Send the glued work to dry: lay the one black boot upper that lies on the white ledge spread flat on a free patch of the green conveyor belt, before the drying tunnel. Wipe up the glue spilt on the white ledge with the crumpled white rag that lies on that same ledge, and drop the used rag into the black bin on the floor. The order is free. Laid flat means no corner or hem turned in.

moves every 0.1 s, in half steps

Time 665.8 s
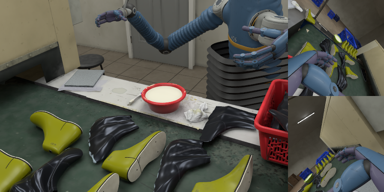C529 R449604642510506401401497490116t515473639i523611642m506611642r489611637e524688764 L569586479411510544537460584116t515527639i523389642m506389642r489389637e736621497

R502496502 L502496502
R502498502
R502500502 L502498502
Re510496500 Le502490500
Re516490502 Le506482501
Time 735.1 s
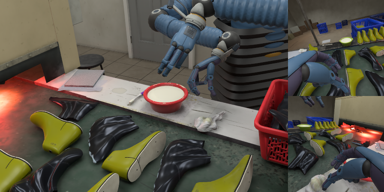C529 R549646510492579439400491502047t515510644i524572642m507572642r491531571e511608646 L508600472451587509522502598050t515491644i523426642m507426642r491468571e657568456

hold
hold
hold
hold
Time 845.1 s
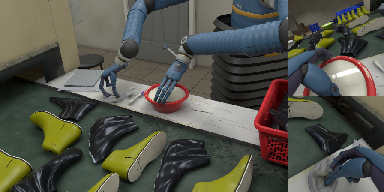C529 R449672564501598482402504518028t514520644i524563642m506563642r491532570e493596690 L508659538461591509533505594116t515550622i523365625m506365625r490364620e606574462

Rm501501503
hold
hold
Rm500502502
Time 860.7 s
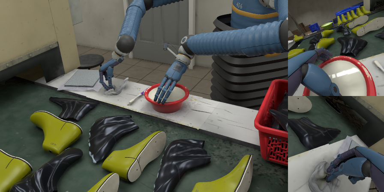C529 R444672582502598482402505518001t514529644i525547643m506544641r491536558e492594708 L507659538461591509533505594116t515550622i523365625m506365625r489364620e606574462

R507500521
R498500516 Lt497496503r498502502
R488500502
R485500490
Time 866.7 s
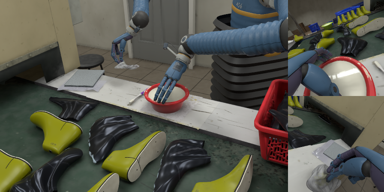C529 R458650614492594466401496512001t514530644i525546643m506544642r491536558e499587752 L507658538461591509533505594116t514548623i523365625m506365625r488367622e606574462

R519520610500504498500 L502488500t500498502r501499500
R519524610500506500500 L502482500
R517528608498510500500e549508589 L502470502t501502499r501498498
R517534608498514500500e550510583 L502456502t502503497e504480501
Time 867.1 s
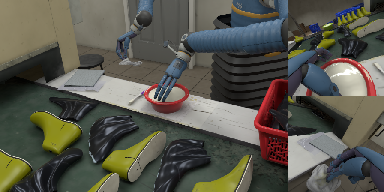C529 R461655637490594466401496516001t514530644i525546643m506544642r491536558e509589773 L508655538460591509533505594116t514547625i523365625m506365625r489366621e607573462

R513540607498518500500e551516573 L500448500
R512544605498522500500e552520569 L500444498t501502498
R512550601496526499500e551522561 L501442492502498502500
R511556597496530501500e547526550 L503440482503496505500
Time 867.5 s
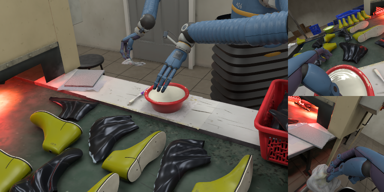C529 R463664657486593466404496529001t514530644i525546643m506544642r491536558e521592788 L507645537460591509533505594116t515549622i523365625m506365625r489365620e611568461

R510558593496534501500e544528543 L505432468505494509500
R508562588494536501500e539530535 L507424457506492511500
R506560580494538501500e530528525 L508418449510490512500
R505560574494538501500 L506416446510490514500
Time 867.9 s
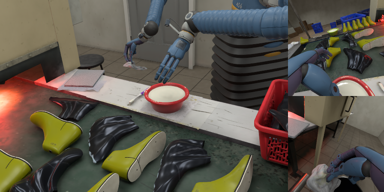C529 R464678678476591467417498555000t514530644i525546643m506544642r491536558e530598797 L508628529453587511527502596116t515550622i523365625m506365625r489365620e624565458

R504560567496538501500 L506418446508490513500
R504560567496538501500 L506426450508490513500
R504558565494538501500 L504440462506492511500
R504560567494538501500 L504456474505496507500
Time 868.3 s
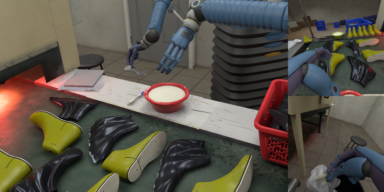C529 R464691693466589471435501576000t514530644i525546642m506544642r491536558e535604800 L509613518444582513520499598116t515550622i523365625m506365625r489365620e637566456

R502560565496538501500 L502474488
R502560565496538501500 L501490496500498502500
R504558565494538501500e508522499
R504558565494538501500 L502498502
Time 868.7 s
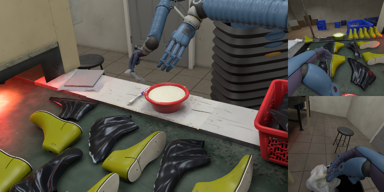C529 R464705707458588477459504591000t514530644i525546642m506544642r491536558e538609801 L508610516443581513519498598116t515550622i523365625m506365625r489365620e639566456

R502558565494538501500
R502560565494538501500
R502556563496538501500
R503554559496536499500
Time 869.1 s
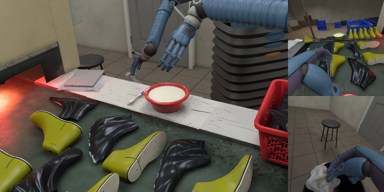C529 R464716719453587485482508598000t514530644i525546642m506544642r491536558e540614801 L509610517442581513519498598116t515550622i523365625m506365625r489365620e639566456

R502544549496528499500
R501530535498520502500
R501514518
R501502506500504500500
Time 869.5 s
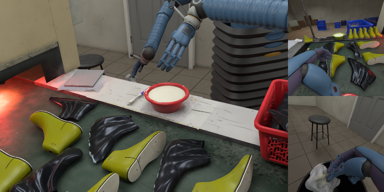C529 R464725729450586492501510600000t514530644i525546642m506544642r491536558e541617801 L508610517443581513519498598116t515550622i523365625m506365625r489365620e639566456

hold
hold
hold
hold
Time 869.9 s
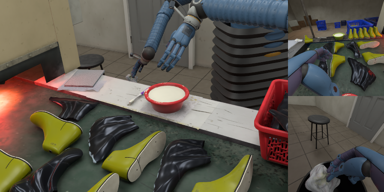C529 R464725729450587492502510599000t514530644i525546642m506544642r491536558e541617801 L508610517442581513519498598116t515550622i523365625m506365625r489365620e639566456

hold
L504496501
hold
hold
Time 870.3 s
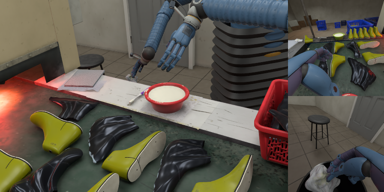C529 R464725729451587492502510599000t514530644i525546642m506544642r491536558e541617801 L509610517443581513519498598116t515550622i523365625m506365625r489365620e639566456

hold
hold
L502498500
hold
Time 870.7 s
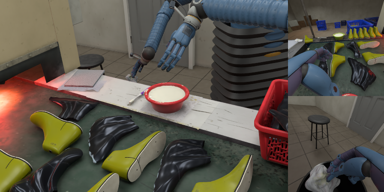C529 R464725729451587492502510599000t514530644i525546642m506544642r491536558e541617801 L509610516442581513519498598116t515550622i523365625m506365625r489365620e640566456

hold
L502496500
hold
hold
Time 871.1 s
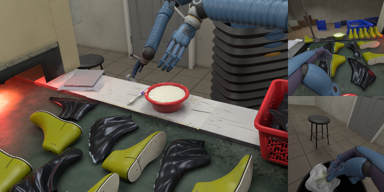C529 R464725729451587492502510599000t514530644i525546642m506544642r491536558e541617801 L509610516443581513519498598116t515550622i523365625m506365625r489365620e640566456

hold
hold
hold
hold
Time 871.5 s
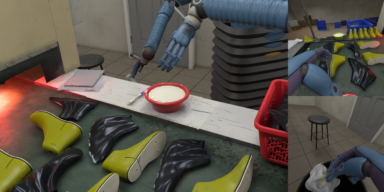C529 R464725729451587492502510599000t514530644i525546642m506544642r491536558e541617801 L509610516443581513519498598116t515550622i523365625m506365625r489365620e640566456

hold
hold
hold
hold
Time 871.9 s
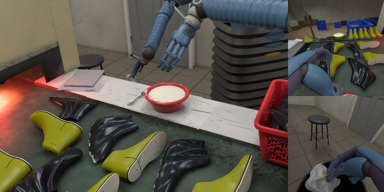C529 R464725729451587492502510599000t514530644i525546642m506544642r491536558e541617801 L509610516443581513519498598116t515550622i523365625m506365625r489365620e640566456

hold
hold
hold
hold
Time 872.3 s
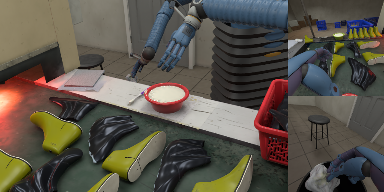C529 R464725729451587492502510599000t514530644i525546642m506544642r491536558e541617801 L509610516443581513519498598116t515550622i523365625m506365625r489365620e640566456

hold
hold
hold
hold
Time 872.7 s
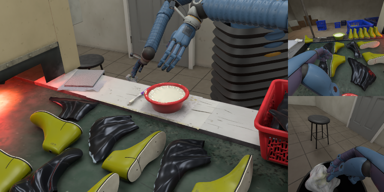C529 R464725729451587492502510599000t514530644i525546642m506544642r491536558e541617801 L509610516443581513519498598116t515550622i523365625m506365625r489365620e640566456

hold
hold
hold
hold
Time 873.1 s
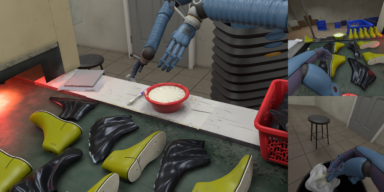C529 R464725729451587492502510599000t514530644i525546642m506544642r491536558e541617801 L509610516443581513519498598116t515550622i523365625m506365625r489365620e640566456

hold
hold
hold
hold
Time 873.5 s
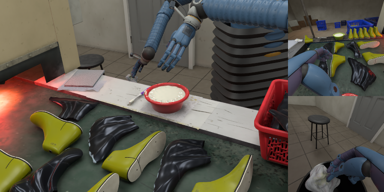C529 R464725729451587492502510599000t514530644i525546642m506544642r491536558e541617801 L509610516443581513519498598116t515550622i523365625m506365625r489365620e640566456

hold
hold
hold
hold
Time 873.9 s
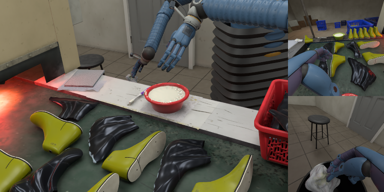C529 R464725729451587492502510599000t514530644i525546642m506544642r491536558e541617801 L509610516443581513519498598116t515550622i523365625m506365625r489365620e640566456

hold
hold
Ri497492497
Rt501507501i499499499m500501499r500499502
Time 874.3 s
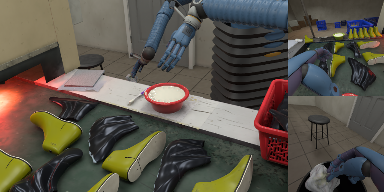C529 R464725729451587492502510599000t514530644i525546642m506544642r491536558e541617801 L509610516443581513519498598116t515550622i523365625m506365625r489365620e640566456

Rt501490501i501516501m500518501r500496507
Rt501476500i500528500m500529501r500497507
Rt501472498i499525499m500524500r500496509
Rt500481498i498519499m500519500r500499507
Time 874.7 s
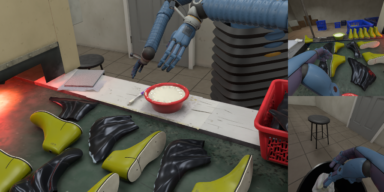C529 R464725729451587492502510599035t515516645i525566643m506566643r491533565e541617801 L509610516443581513519498598116t515550622i523365625m506365625r489365620e640566456

Rt500493499r500499505
Ri500504500
R502496498
R502478498t500497500i500504500m500504500
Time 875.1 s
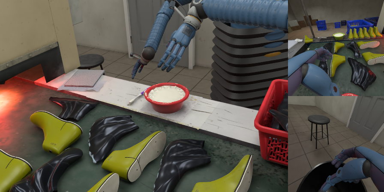C529 R464725729451587492502510599060t515504643i524578642m507579642r491531571e541617801 L509610516443581513519498598116t515550622i523365625m506365625r489365620e640566456

R500454500t500495499i500505500m500505500
R500428502i500505500
R500410500e503458519
R500400502
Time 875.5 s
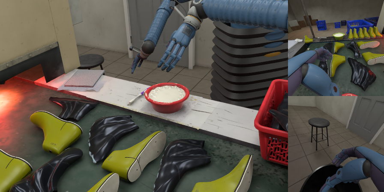C529 R464712729450587492502510599070t515499643i524584642m507584642r491531571e543611804 L509610516442581513519498598116t515550622i523365625m506365625r489365620e640566456

R500398500
R502402500
R502404500
R500418502
